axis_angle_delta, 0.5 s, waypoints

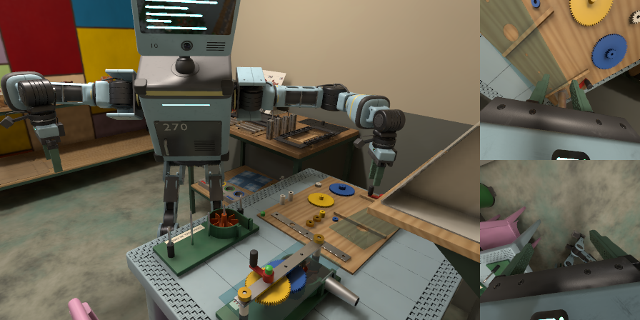R 393 -388 932, 1 0 -100, -81 -58 -1, 110. L 402 648 853, -1 -1 -100, -98 21 0, 41. Base. Camera 1263 96 1308, -91 9 -40, 9 100 2

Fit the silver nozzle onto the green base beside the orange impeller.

right position: 0.0 0.0 0.0
left position: -1.2 12.2 -1.7; rotation: 0.02 -0.01 1.00 33.8
base: 0.0 0.0 0.0
